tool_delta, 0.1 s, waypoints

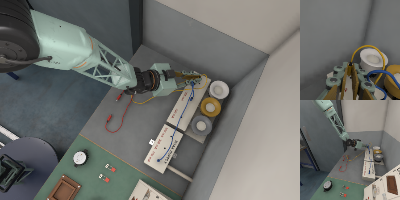R 250 858 408, 86 44 26, 28 1 -96, 11. Base. Camera 969, 4 94 33, 100 -4 0

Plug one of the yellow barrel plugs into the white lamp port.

R493506516498513500496 B500500500
